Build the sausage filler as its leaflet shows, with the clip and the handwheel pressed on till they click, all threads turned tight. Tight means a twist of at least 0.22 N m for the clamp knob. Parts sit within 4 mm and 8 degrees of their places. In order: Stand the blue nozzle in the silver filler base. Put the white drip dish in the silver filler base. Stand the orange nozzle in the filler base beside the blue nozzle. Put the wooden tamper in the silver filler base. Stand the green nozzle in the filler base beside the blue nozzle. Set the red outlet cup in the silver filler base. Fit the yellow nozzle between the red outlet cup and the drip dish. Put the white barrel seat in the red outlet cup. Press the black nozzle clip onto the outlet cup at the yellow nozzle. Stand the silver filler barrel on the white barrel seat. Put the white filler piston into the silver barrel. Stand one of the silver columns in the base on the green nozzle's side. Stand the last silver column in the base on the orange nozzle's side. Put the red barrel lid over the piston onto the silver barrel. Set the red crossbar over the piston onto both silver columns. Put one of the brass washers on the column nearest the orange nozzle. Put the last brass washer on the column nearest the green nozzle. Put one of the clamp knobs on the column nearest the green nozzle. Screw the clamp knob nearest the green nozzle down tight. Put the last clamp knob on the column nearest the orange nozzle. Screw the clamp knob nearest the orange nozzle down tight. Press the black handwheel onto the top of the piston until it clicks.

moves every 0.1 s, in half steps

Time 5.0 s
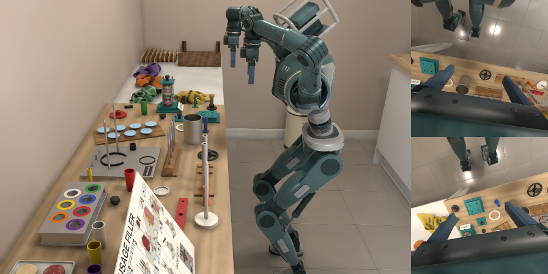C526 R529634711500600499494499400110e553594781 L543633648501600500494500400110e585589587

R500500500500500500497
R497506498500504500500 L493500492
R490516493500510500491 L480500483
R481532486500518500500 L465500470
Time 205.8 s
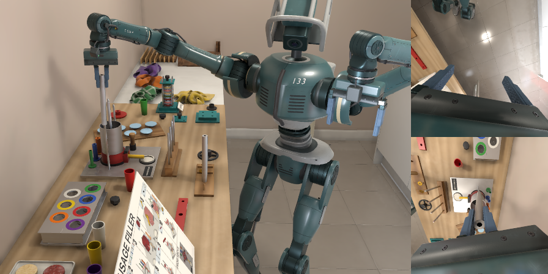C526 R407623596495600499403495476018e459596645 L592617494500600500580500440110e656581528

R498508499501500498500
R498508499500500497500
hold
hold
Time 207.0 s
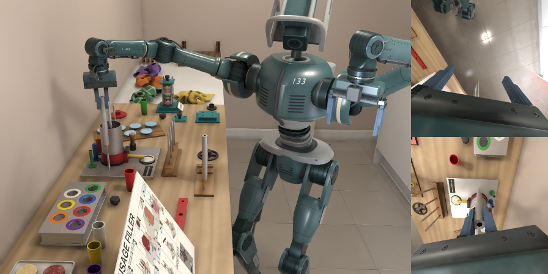C526 R405645595499600500403499476018e456604648 L592617494500600500580500440110e656581528

R502588501e492528521
R502588501
R503586500
R503570502
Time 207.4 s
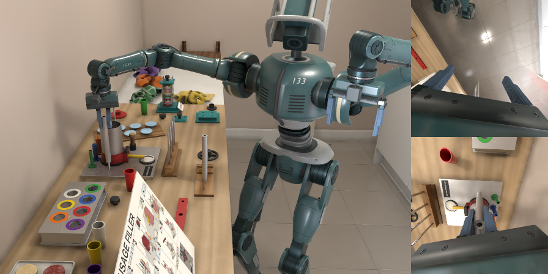C526 R405664595499600500403499476018e454611652 L592617494500600500580500440110e656581528

R503552502
R503534502
R503522502
R503512502
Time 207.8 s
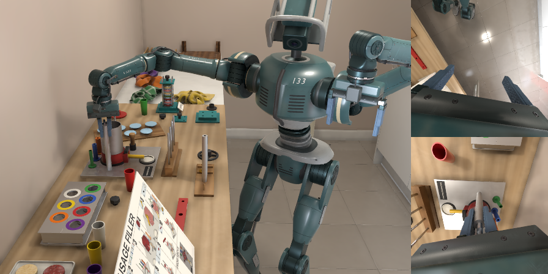C526 R405671595499600500403499476018e454614653 L592617494500600500580500440110e656581528

hold
hold
hold
R500500500
hold
hold
hold
R500500500
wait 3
R500500500500500500514
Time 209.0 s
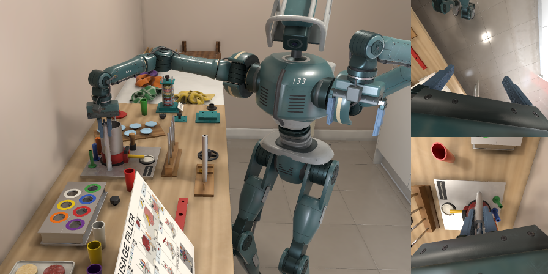C526 R405671595500600500403500476018e454614652 L592617494500600500580500440110e656581528

hold
hold
hold
R500496500
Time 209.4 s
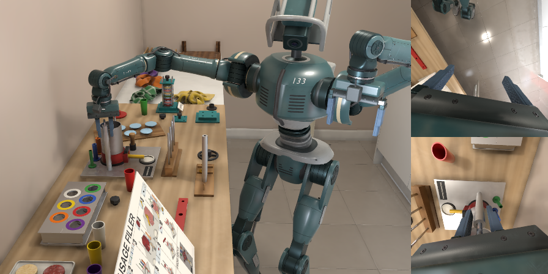C526 R405671595500600500403500476032e454614652 L592617494500600500580500440110e656581528

R502482501
R503464502
R502436501
R503416500
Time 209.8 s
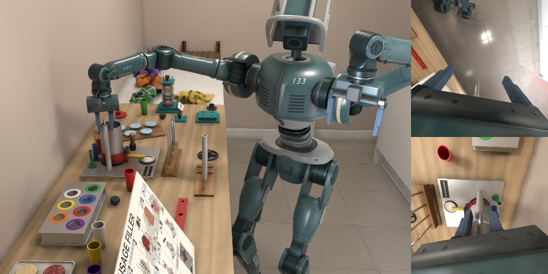C526 R405663595500600500403500476032e454612652 L592617494500600500580500440110e656581528

R508408496
R519414494500502500500
R542438486500508500500
R567468480501512498503
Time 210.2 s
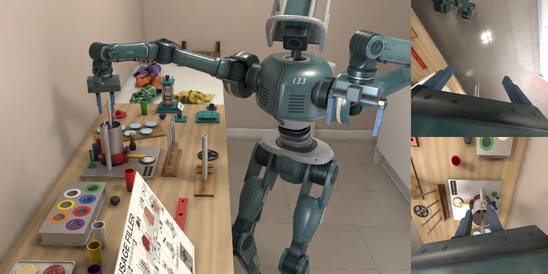C526 R410646594499600500402499479032e456606652 L592617494500600500580500440110e656581528

R588492475501514498500e505488524
R598504470500516500500
R601508470500516500500
R601510470500516500503
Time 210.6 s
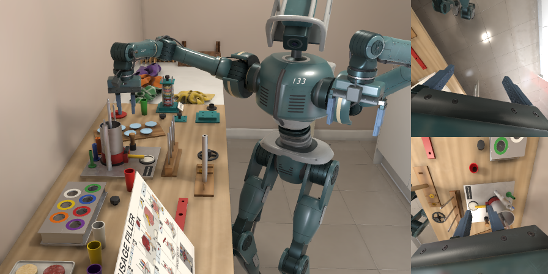C526 R430645588500600500401500490035e457604657 L592617494500600500580500440110e656581528

R602510468500518500500
R604510470498518499500
R604510470500516497500e503484485
R601510470500516497503
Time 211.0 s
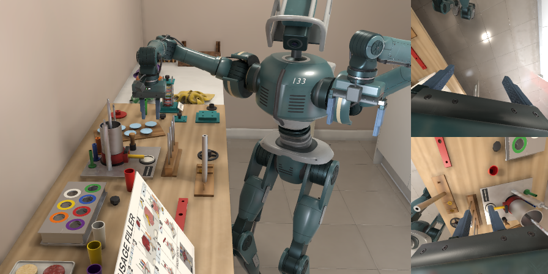C526 R452648581500600500400500502038e457603655 L592617494500600500580500440110e656581528

R602510468500516500500
R602510468500518500500
R602508468498518499500
R602508468500516497503e514470451
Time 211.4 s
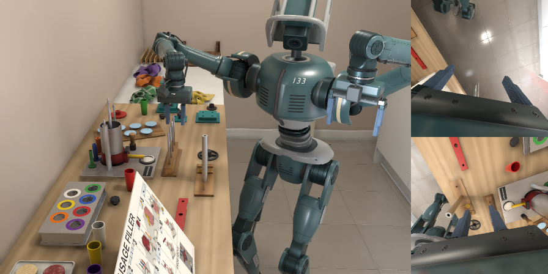C526 R474650574499600500401499515041e458598647 L592617494500600500580500440110e656581528

R601510470501516498500
R601510470500518500500
R602510468498518499500
R600508469498516499500
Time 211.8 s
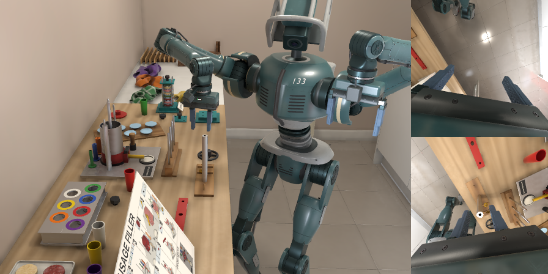C526 R496652568500600500404500527044e462592634 L592617494500600500580500440110e656581528

R596512471498516499500e534472433
R585514475498514499503e535476439
R560512482501510498500e526484454
R538508488501506498500
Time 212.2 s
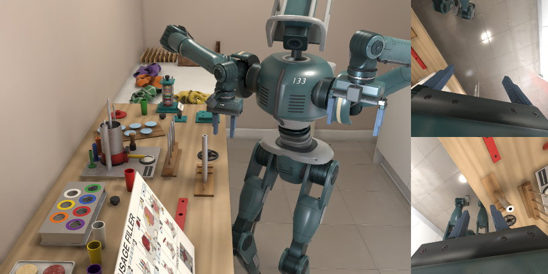C526 R514654562500600501407500536047e469587621 L592617494500600500580500440110e656580528

R516504495
hold
R500500500
hold
B500500498
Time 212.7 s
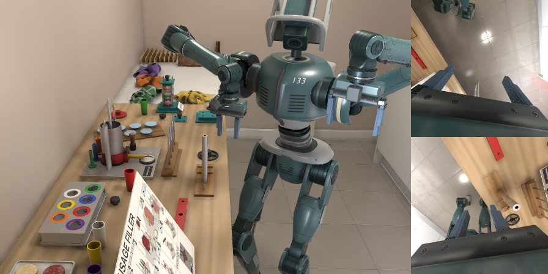C526 R516655562500600501407500538047e470587619 L592617494500600500580500440110e656580528

B502497488
B506493470
B509489454
B510487446
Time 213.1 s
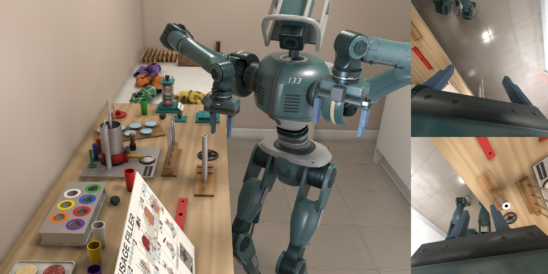C526 R509655567500600501411500545047e467587628 L579617493500600500575500434110e645581523

B509488449
B507491461
B503495480
hold
